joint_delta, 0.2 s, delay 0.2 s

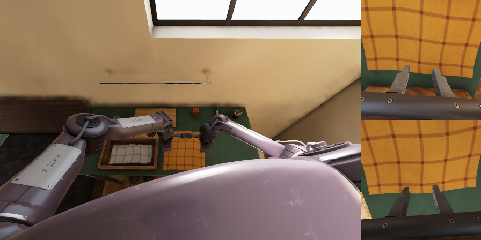R joints 8 37 -39 86 -61 -50 24, 357 -221 54, 0 1 -100, 95 -31 -1, 41. L joints 64 -6 -123 55 -51 -6 49, 417 -32 54, 0 0 -100, -95 31 0, 41. Torso joints 936. Base. Camera 121 -21 851, 49 -14 -86, -27 -96 0

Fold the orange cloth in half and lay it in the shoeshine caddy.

R506483455430605526417500 L419472524374519489414500 T501 B500500500
